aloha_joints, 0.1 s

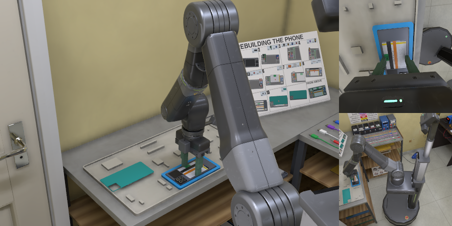R joints -6 48 94 0 38 -106, 530 -17 25, 1 0 -100, -93 -37 0, 53. Torso joints 504. Base. Camera -556 429 866, 83 -28 -48, -32 -95 1
[-0.103, 0.829, 1.647, -0.002, 0.662, -1.846, 0.48, 0.504, 0.000, 0.000, 0.000]

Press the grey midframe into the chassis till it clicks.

[-0.102, 0.862, 1.649, 0.001, 0.632, -1.847, 0.48, 0.502, 0.000, 0.000, 0.000]
